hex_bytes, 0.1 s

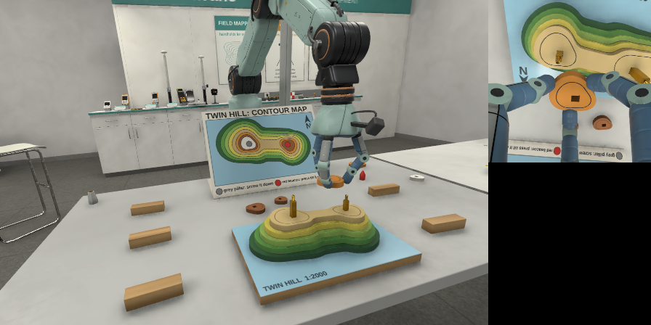R 175 181 472, 1 100 0, -99 1 14, 38, tips 0 -25 146, 24 14 146, -24 14 146. Base. Camera 1128, -1 28 96, 100 5 0

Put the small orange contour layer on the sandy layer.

8297AC8027FE7FE821D69800800800800800800800800800800800800
